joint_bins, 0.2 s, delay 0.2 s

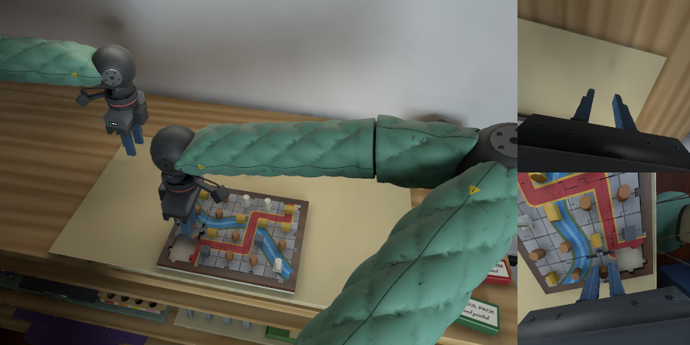R joints 111 35 -108 129 -81 76 -4, 553 -41 52, 0 0 -100, -100 -7 0, 16. L joints 114 44 -111 113 -76 80 -21, 708 158 95, 0 0 -100, 100 7 0, 34. Torso joints 502. Camera 77 -316 733, 69 18 -70, 27 -96 2

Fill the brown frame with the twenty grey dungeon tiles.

128 128 128 128 128 128 128 0 128 128 128 128 128 128 128 78 128
